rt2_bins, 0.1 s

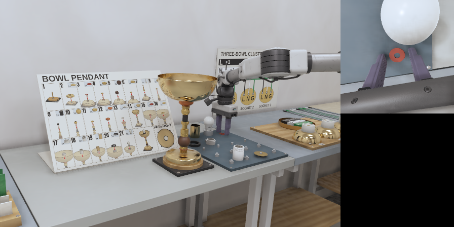R 784 175 16, 0 -1 -100, 100 2 0, 40. Base. Camera -248 1183 425, 80 -56 -23, -57 -82 4

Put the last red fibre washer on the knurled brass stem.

0 128 128 128 128 128 128 163 128 128 128
